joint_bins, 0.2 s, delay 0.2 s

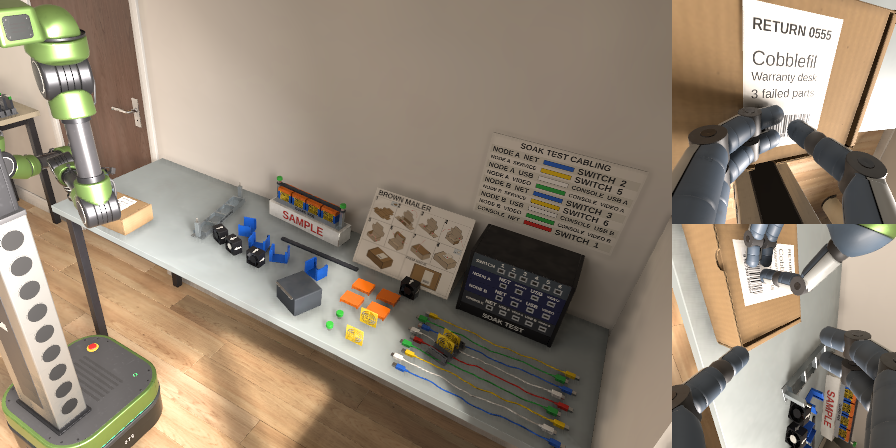R joints -71 -15 111 -11 -91 67, 303 54 169, 78 5 -62, 62 4 79, 59, tips 0 -38 145, 12 37 146, -12 37 147. L joints 11 -12 93 61 -93 77, 373 128 90, 3 -38 -93, 5 -92 38, 4, tips 0 12 145, 12 -9 147, -12 -10 147. Torso joints 797. Base. Camera -670 -1455 1143, 75 40 -54, 51 -86 7

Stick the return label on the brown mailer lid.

128 128 128 128 128 128 120 128 128 128 128 128 128 128 128 128 131 126 149 130 116 143 111 128 142 128 128 110 125 128 117 128 128 128 128 128
